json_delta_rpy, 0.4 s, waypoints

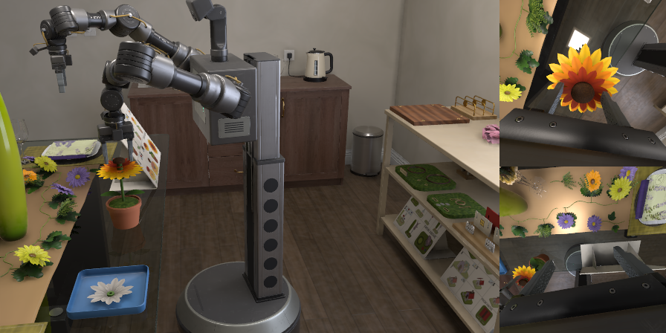R 621 -160 434, 0 0 -100, 0 -100 0, 110. L 452 186 246, 1 0 -100, -99 -11 -1, 70. Base. Camera 460 1817 833, -26 -89 -37, -96 28 -1

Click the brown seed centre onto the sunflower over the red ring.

{"right": {"position": {"x": 0.1, "y": 0.0, "z": 0.1}}, "left": {"position": {"x": -13.6, "y": -5.1, "z": 57.6}, "grip": 1.00}}
